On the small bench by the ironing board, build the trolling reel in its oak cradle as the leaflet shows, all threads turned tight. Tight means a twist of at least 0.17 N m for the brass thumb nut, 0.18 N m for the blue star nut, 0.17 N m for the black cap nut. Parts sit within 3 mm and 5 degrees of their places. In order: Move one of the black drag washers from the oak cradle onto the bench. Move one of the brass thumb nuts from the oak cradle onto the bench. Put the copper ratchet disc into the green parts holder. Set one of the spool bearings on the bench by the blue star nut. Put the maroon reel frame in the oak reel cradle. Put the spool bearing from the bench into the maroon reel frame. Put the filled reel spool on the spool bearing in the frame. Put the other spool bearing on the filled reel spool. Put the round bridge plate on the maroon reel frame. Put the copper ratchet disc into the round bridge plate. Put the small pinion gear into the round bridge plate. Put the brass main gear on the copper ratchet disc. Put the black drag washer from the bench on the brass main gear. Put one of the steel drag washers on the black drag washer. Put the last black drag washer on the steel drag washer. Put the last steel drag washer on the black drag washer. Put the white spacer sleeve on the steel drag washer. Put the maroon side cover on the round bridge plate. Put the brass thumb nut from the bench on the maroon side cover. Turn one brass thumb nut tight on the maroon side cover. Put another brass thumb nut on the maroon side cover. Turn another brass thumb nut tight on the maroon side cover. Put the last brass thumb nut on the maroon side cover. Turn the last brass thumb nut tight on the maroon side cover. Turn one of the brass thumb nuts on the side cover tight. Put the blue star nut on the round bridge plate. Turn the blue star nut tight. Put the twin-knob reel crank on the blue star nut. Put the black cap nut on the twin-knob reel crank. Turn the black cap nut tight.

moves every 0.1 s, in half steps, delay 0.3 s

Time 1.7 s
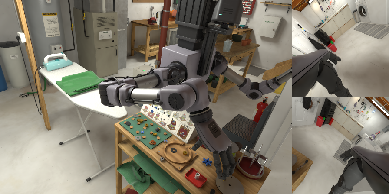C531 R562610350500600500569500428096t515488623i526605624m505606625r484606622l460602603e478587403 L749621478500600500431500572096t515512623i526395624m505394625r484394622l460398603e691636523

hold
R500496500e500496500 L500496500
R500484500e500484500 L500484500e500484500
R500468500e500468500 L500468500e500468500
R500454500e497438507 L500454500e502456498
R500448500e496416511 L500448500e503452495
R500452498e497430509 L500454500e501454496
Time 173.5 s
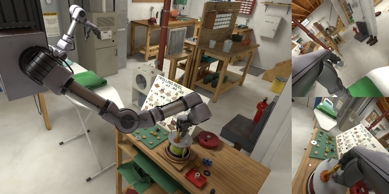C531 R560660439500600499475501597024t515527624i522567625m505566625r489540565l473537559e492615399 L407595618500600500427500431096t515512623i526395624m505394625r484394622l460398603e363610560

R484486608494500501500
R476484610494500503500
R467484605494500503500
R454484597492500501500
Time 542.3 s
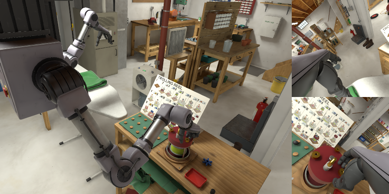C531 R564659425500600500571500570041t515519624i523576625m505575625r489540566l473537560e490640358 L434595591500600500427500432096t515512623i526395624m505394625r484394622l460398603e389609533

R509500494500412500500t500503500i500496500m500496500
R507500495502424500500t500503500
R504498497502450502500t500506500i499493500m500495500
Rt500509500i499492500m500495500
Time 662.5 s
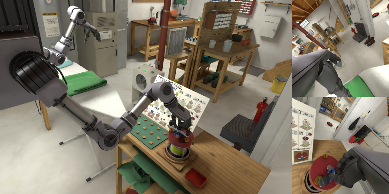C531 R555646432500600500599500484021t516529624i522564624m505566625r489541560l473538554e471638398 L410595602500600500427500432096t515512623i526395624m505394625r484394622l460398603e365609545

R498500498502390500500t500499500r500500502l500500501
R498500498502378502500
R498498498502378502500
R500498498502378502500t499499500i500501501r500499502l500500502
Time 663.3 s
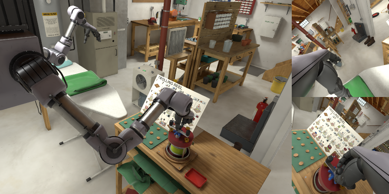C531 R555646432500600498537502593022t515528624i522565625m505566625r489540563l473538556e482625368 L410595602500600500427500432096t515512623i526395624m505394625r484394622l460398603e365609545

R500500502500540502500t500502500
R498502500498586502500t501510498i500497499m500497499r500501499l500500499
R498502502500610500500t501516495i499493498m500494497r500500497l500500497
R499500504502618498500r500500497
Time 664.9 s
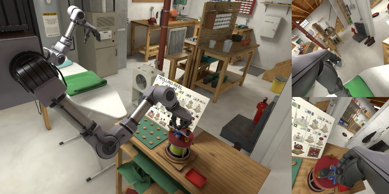C531 R555646432500600499595500531020t514530624i522564625m505566624r489540562l473538556e473637385 L410595602500600500427500432096t515512623i526395624m505394625r484394622l460398603e365609545

R502496498504380501500t501501501m500500501r500500504l500500503
R502496500504396501500t501501501i500498501m500497501
R500498500504424501500t502507498i500497499m500497499r500500502l500500502
R498500500502484500500t502517494i499493498m500493497r500500497l500500498
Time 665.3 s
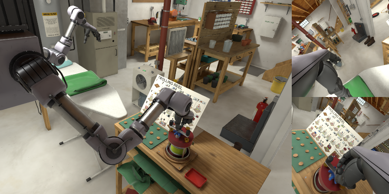C531 R555646432500600498538502593020t514530623i522564625m505566625r489540563l473538556e482625368 L410595602500600500427500432096t515512623i526395624m505394625r484394622l460398603e365609545

R498500502500540500500t500501500i500499500m500499500r500500501l500500501
R500500502500584500500t499500501i500502501r500500501l500500501
R501500504500610500500
R500500502500620500500
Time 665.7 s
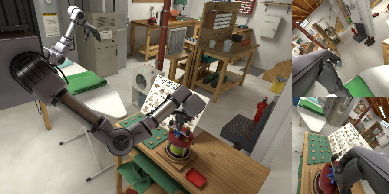C531 R555646431500600500504500600015t516532623i522561624m505563624r489540564l473538558e488620373 L410595602500600500427500432096t515512623i526395624m505394625r484394622l460398603e365609545

R500500502500622500500m500498500
R502500502500624498500
R500500502500620498500t500500499i500501500m500499500
R498502502498602500500t500497499i500503500m500503499
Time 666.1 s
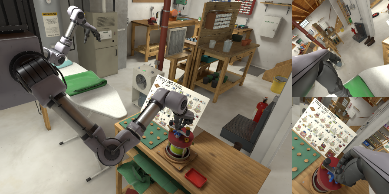C531 R555646432499600500573501569019t515530625i522563625m505564626r489540566l473538559e480628368 L410595602500600500427500432096t515512623i526395624m505394625r484394622l460398603e365609545

R498502502496574501500m500503499
R500502500496518501500m500503499
R500500500498460500500m500501500
R499502496498414500500
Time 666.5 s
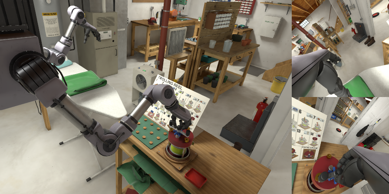C531 R555646432500600502600500498022t515529624i522565625m505565625r489540566l473538559e472638390 L410595602500600500427500432096t515512623i526395624m505394625r484394622l460398603e365610545

R498502498498388500500
R498500498500376500500
R498498498502378502500
R497498496502378502500
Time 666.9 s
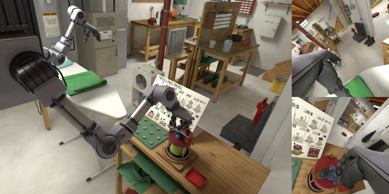C531 R555646432500600500595500531025t515527624i522566625m505567625r489540566l473538559e473637386 L410595602500600500427500432096t515512623i526395624m505394625r484394622l460398603e365609545

R499498496502378502500t500501500i500498500m500499500
R502498498504396501500t500504500i500496500m500496500
R500496502504424501500t501507499i500497499m500497499r500500499l500500499
R500498500502482500500t500500501i500499500m500499500r500500501l500499500
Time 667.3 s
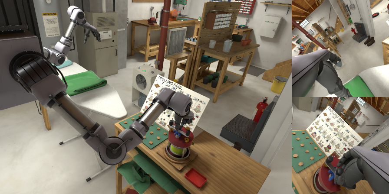C531 R554646432500600499538501593025t515527624i522566625m505567625r489540566l473538559e482625368 L410595602500600500427500432096t515512623i526395624m505394625r484394622l460398603e365609545

R500500502500540500500t500501500i500499500m500499500r500500501l500499500
R498502500498586500500t501509498i500496499m500496499r500500498l500500499
R498502502500610500500t502516496i499492498m500493498l500500497
R500500502500620500500t501514496r500500497
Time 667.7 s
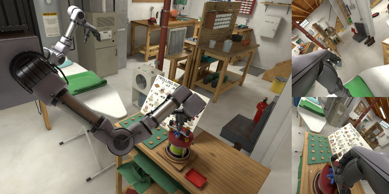C531 R555646432500600500504500600020t515529624i522563625m505564625r489540566l473537559e488620373 L410595602500600500427500432096t515512623i526395624m505394625r484394622l460398603e365609545

R500500502500618500500t501510497m500493498r500500497l500500497
R502500502500622498500t501508498i500495499m500494498r500500497
R502500502500622498500t500505499i500497500m500496499r500500498
R500500500498604500500t500502500i500499500m500499500r500500501l500500501
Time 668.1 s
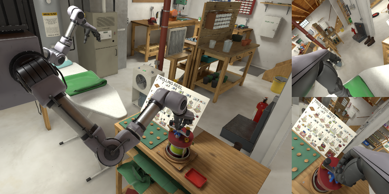C531 R555646432499600500572501569015t515532624i522561625m505564625r489540564l473537557e480628368 L410595602500600500427500432096t515512623i526395624m505394625r484394622l460398603e365609545

R500500500496578501500t500501500i500501500m500501500r500500502
R498500500496546501500t501500500
R498500500t500500499i500501499m500501499
Rt500499499
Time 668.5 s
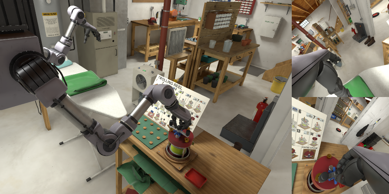C531 R555646432500600502600500497017t515531624i522562626m505564626r489540562l473537556e472638390 L410595602500600500427500432096t515512623i526395624m505394625r484394622l460398603e365610545

Rt500498500i500501500m500502500
Rt500498500i500501500
Rm500501500
R500500500500496500500
R500500500500472500500m500499500
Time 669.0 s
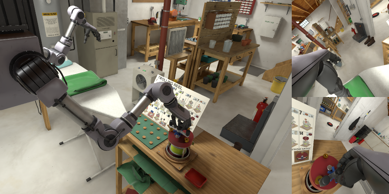C531 R555646432500600500599500484021t515529624i522565625m505567625r489540563l473537556e471638398 L410595602500600500427500432096t515512623i526395624m505394625r484394622l460398603e365609545

R500500498500442500500r500500501l500500501
R500502498500412500500i500501500
R500500498500390500500t500499500r500500502l500500502
R498500498502378500500
R498498498502380502500i500501500l500500502
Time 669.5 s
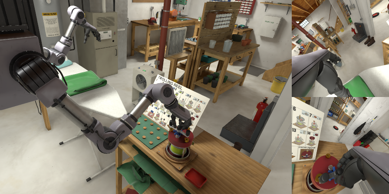C531 R555646432500600500600500504022t515529624i522565625m505566625r489540563l473537557e472638391 L410595602500600500427500432096t515512623i526395624m505394625r484394622l460398603e365609545

R498500498502378502500r500500501
R500496498504380501500i500499500m500498500
R500496498504398501500m500499500
R500496500504424501500t501506499i500498500m500497499l500500499
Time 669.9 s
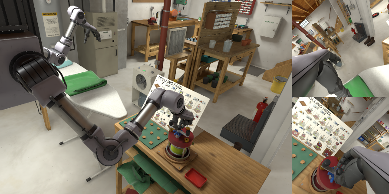C531 R554647432500600498566502575023t515528624i522566625m505566625r489540565l473537559e479629369 L410595602500600500427500432096t515512623i526395624m505394625r484394622l460398603e365609545

R500498500502480502500t500500501i500500501m500499500l500501500
R500500500500540502500t500502500i500498500m500498500
R500502500498588500500t500507498i500497499m500497499r500500499
R500502502500612500500t501513496i500494498m500494497r500500497l500500497
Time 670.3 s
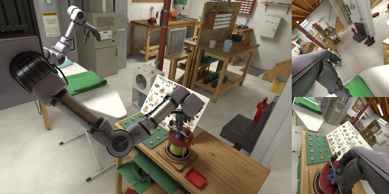C531 R554646432500600500500500600021t515528624i522565625m505565625r489540566l473537559e488620373 L410595602500600500427500432096t515512623i526395624m505394625r484394622l460398603e365609545

R499500504502618498500t502514496i500494498m500493497
R501500504500620498500i500494498m500492497r500500497
R502500502500622498500t502513496r500500497l500500498
R502498502500622500500t501509497i500496499m500493498r500500498
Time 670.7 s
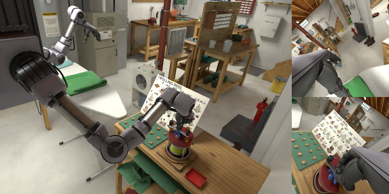C531 R555646432499600499548501588017t515531623i522562624m505564625r489540565l473538559e482625367 L410595602500600500427500432096t515512623i526395624m505394625r484394622l460398603e365609545

R500498500498604500500t500503499i500499500m500498499r500500501l500501500
R500498502498578498500t499500500i500501500m500501500l500500501
R498498500498520498500t500499500
R498500498498460500500i500501500m500501500
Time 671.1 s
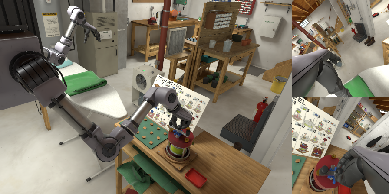C531 R555647432499600501597501522015t515532623i522562624m505563625r489540561l473538555e473637384 L410595602500600500427500432096t515512623i526395624m505394625r484394622l460398603e365610545

R499500496498414500500
R500500500500390500500
R498500498500380500500
R498498498502376500500
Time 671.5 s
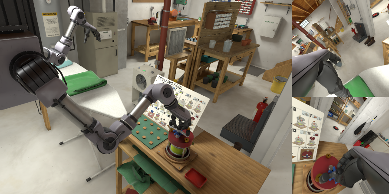C531 R555646432500600500600500504019t515531623i522564625m505565625r489540563l473538556e472638391 L410595602500600500427500432096t515512623i526395624m505394625r484394622l460398603e365609545

R500498498502378502500t499500500
R500496498504382501500t500499501i500501501r500500503l500499503
R500496498504396501500t500501500m500498499
R500496500504424501500t501510498i500496499m500494498r500500501l500500501
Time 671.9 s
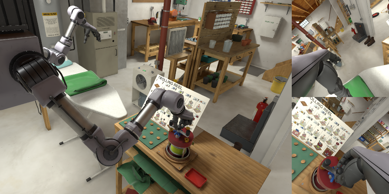C531 R554647432500600498565501576019t515531623i522564625m505566625r489540563l473538556e479628369 L410595602500600500427500432096t515512623i526395624m505394625r484394622l460398603e365609545

R500498502502482502500t502520494i499490497m500490497r500500497l500500498
R500500502500540500500m500491497
R500502502498586500500t501517494r500500497l500500498
R500500502500610500500t500513496i500496499m500493498r500500497l500500498
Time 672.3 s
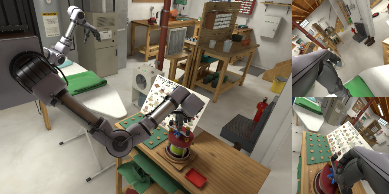C531 R554646432500600500499500600018t515531624i522564625m505564624r489540565l473537559e488620373 L410595602500600500427500432096t515512623i526395624m505394625r484394622l460398603e365609545

R500500502500618500500t500511497i500497499m500494498l500500498
R502500502500622498500t500509497m500495498r500500497l500500498
R504500501500620498500t500507498i500498499m500495498r500501497l500501498
R502500500500620500500t500505499i500499500m500497499r500500498
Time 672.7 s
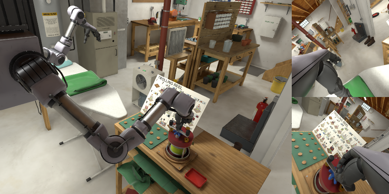C531 R554646432499600499547501588014t516533624i522561624m505563625r489540561l473537556e482625367 L410595602500600500427500432096t515512623i526395624m505394625r484394622l460398603e365609545

R502500500498604500500t500502500m500499500r500500501l500500501
R500500500496576501500t500501500i500499500m500501500
R500500500496516501500t500500499i500501500r500500502
R500500498498458500500t500499500
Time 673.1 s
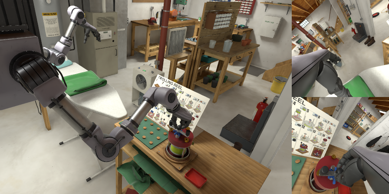C531 R555646432500600501598500522015t516532624i522561624m505564625r488541558l473538554e473637384 L410595603500600500427500432096t515512623i526395624m505394625r484394622l460398603e365610545

R499502496498412500500i500501500m500501500
R498500498500390500500t500499500i500502500
R498500498500378500500
R498500498502376502500
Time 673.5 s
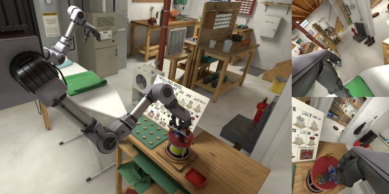C531 R555646432500600500600500504018t516531624i522563625m505565625r489540560l473538555e472638391 L410595602500600500427500432096t515512623i526395624m505394625r484394622l460398603e365609545

R498498498502378502500i500499500
R500496498504380501500t499500500i500500501m500499500r500500506l500500505
R500496500504396501500i500501500
R500496502504422501500t500507499i500498500m500496499r500500504l500500502
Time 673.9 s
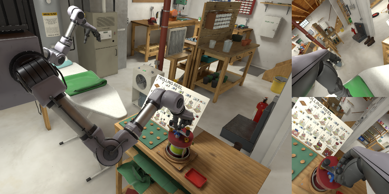C531 R554647432500600498566501575021t516530624i522565625m505566625r489540560l473538555e479629369 L410595602500600500427500432096t515512623i526395624m505394625r484394622l460398603e365609545

R498498502502480502500t500501500i500498500m500498500r500500502l500500501
R498498502500540502500t500504499i500497499m500498499
R498500502500586500500t500510497i500496499m500497499r500500497l500500498
R500500502500608500500r500500497
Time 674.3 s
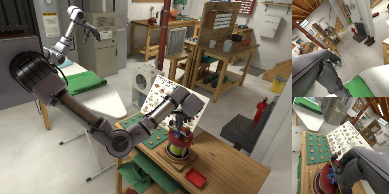C531 R555647432500600500499500600020t515530624i522565625m505565625r489540565l473538559e488620374 L410595602500600500427500432096t515512623i526395624m505394625r484394622l460398603e365609545

R500500502500620500500t501510497i500497499m500495498r500500497
R501500504500620498500i500496499r500500497l500500498
R502500502500624498500t502509498i500495499m500494498l500500498
R502500502500620498500t501507498i500496499m500496498
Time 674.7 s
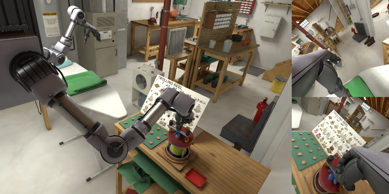C531 R554647432499600499548501588016t515532623i522562625m505564625r489540563l473538558e482625367 L410595602500600500427500432096t515512623i526395624m505394625r484394622l460398603e365609545

R500500502498600500500t500502500i500499500m500499500r500500501l500500501
R498500502496580501500t499500500i500501500m500501500r500500502
R500500500496546501500t500499500i500501500m500501500
Ri500501500m500501500
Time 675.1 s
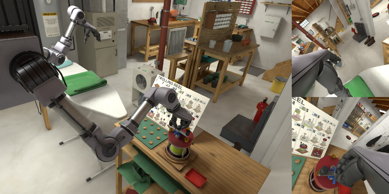C531 R555647432500600501598500521016t515532624i522562625m505563624r489540561l473538555e473637384 L410595602500600500427500432096t515512623i526395624m505394625r484394622l460398603e365609545

Rt501499500
hold
hold
R500500500500472500500
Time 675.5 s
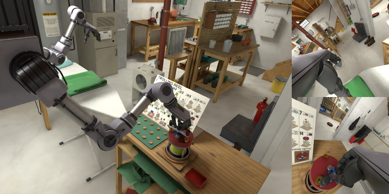C531 R555646432500600501599500484019t514530624i522564625m505565625r489540562l473538557e471639397 L410595602500600500427500432096t515512623i526395624m505394625r484394622l460398603e365609545

R500500500500440500500i500500499
R499500496500410500500
R500500498500388500500
R497500496500380500500
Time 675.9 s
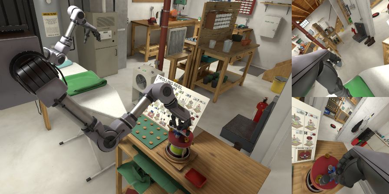C531 R555646432500600500600500496020t515530624i522564625m505566625r489540563l473538557e471639396 L410595602500600500427500432096t515512623i526395624m505394625r484394622l460398603e365609545

R498498498502376502500
R499498496502380502500
R502496498504382501500i500502501m500499500r500500504l500500503
R502496498504398501500t500501500i500499501m500497500
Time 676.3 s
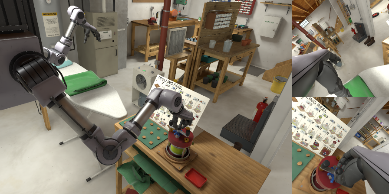C531 R555647432500600498573501568020t515530624i522564624m505566625r489540563l473538557e477632373 L410595602500600500427500432096t515512623i526395624m505394625r484394622l460398603e365609545

R502496500504422501500t500507498i500499500m500497499r500500502l500500501
R500498500502482502500t501516495i500494498m500493497r500500497l500500498
R498500502500540500500t502520493i499492497m500492496r500500497
R498502502500586500500t502518494i500494498m500493497r500500497l500500497
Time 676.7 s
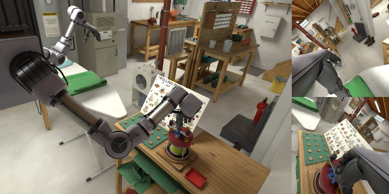C531 R555646431500600499504501600020t515530624i522565625m505564625r489540566l473538559e486621371 L410595602500600500427500432096t515512623i526395624m505394625r484394622l460398603e365609545

R500500502500610500500t502516495r500500497
R500500502500618500500m500494498l500500498
R503500504502622498500t502514496r500500497l500500498
R503500504500622498500i500495499r500501497l500500498
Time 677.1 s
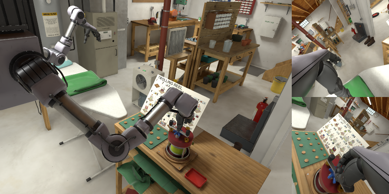C531 R555647431500600499538501593015t515533623i522563624m505563624r489540563l473538556e484623368 L410595602500600500427500432096t515512623i526395624m505394625r484394622l460398603e365609545

R502500502500620498500t501510497i500497499m500496499r500500498
R502498502498602498500t500504499i500499500m500499500r500500501l500500501
R502498502498578498500t500501500i500501500m500501500
R502500500498518500500t500500499i500501500
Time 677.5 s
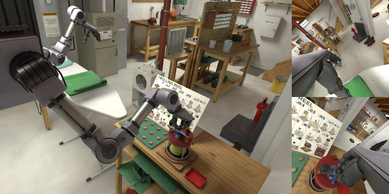C531 R555647432499600500595501532015t515532624i522562624m505563624r488541559l473538554e475635378 L410595602500600500427500432096t515512623i526395624m505394625r484394622l460398603e365610545

R500500498498460500500t501500500i500501500m500501500r500500501
R500500498498414500500i500501500
R500500500498390500500t500501500m500501500
R500500498500380500500
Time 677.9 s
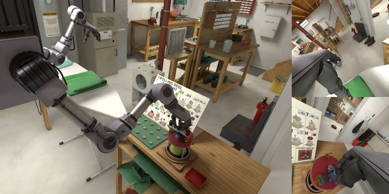C531 R555647432500600501600500498018t515530624i522563624m505564624r489540560l473538555e471639394 L410595603500600500427500432096t515512623i526395624m505394625r484394622l460398603e365609545

R498498498502380502500t499502499i500499500
R499498496502380502500m500499500
R502496498504380501500t500499500i500502501m500500501r500500505l500500504
R502496498504396501500t500498501i500499501m500498501
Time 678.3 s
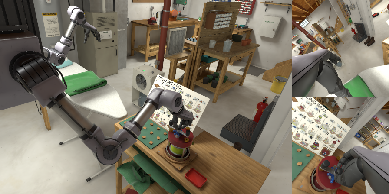C531 R555647432500600498573501568020t515530624i522564624m505565624r489540561l473538555e477632373 L410595602500600500427500432096t515512623i526395624m505394625r484394622l460398603e365609545

R500496500504424501500t501506499i500498500m500498499l500500503
R498498500502480500500t501517495i499493498m500493497r500500498l500501498
R498500500500542500500t502522493i499491497m500491496
R500502500498588500500t502518495i499493498m500493498
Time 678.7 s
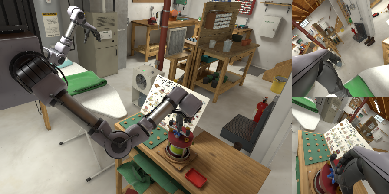C531 R555647431500600499504501600020t515529624i522564625m505564625r489540565l473538559e486621371 L410595602500600500427500432096t515512623i526395624m505394625r484394622l460398603e365609545

R501500504500608500500t503514496i500494498m500493498r500500497l500500498
R501500504502618500500t502512496m500494498l500500498
R501500504502620500500t501510497i500496499m500496499r500500497l500500498
R502500502500624498500t501509497i500497499m500497499r500501497l500501498
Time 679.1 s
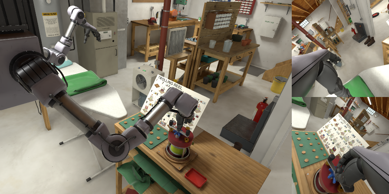C531 R555647431500600499538501592015t515533624i522562625m505563624r489540562l473538556e484623368 L410595602500600500427500432096t515512623i526395624m505394625r484394622l460398603e365609545

R502500502498618498500t501506498i500498499m500498499r500500498
R502500502498604498500t500502500i500499500m500499500r500500501l500500501
R502500502498576498500t500501500i500501500m500501500
R500500500498518500500t501500500
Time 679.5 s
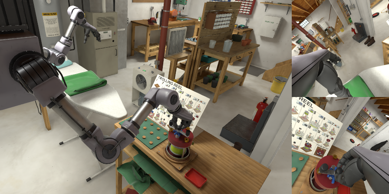C531 R555647432500600501595500531016t515532624i522562625m505563625r488541559l473539554e475635377 L410595602500600500427500432096t515512623i526395624m505394625r484394622l460398603e365609545

R500500500498458500500t501500500i500501500m500501500
R500500498498414500500i500501500m500501500
R498500498498390500500t500499500i500501500
R498500498500378500500
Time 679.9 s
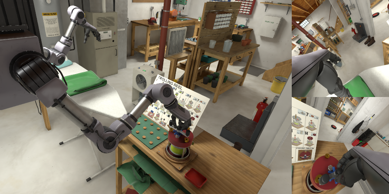C531 R555647432500600500600500497019t515530624i522563625m505564625r489540560l473539555e471639394 L410595603500600500427500432096t515512623i526395624m505394625r484394622l460398603e365609545

R498498498502376502500t499500499
R500498498502380502500t500499500r500500502l500499501
R502496498502382502500t500501500i500501500m500499500r500500506l500499505
R500498498502398502500t500499500i500502500m500501500
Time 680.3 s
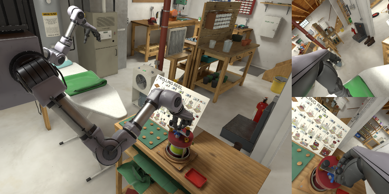C531 R555647432500600498573501568021t515529624i522564625m505565625r489541560l473539555e477632373 L410595602500600500427500432096t515512623i526395624m505394625r484394622l460398603e365609545

R500496500504422501500t500506499i500499500m500498499r500500503l500500502
R500498500502484502500t501513496i500494499m500494498r500500498l500501498
R500500502500542502500t502522493i499490498m500490497l500500497
R498502500498586500500t502522492i499491497m500491496r500500497
